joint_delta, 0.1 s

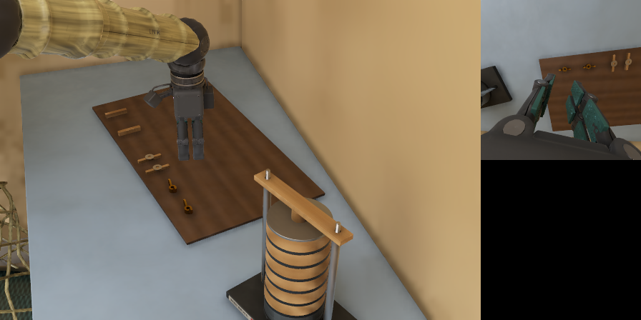R joints 127 40 46 116 -71 -63 -121, 657 -175 192, 0 0 -100, -3 100 0, 32. Torso joints 603. Base. Camera 693 -1276 942, 5 81 -58, 100 -6 0

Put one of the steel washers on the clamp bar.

R476465506524477536487500
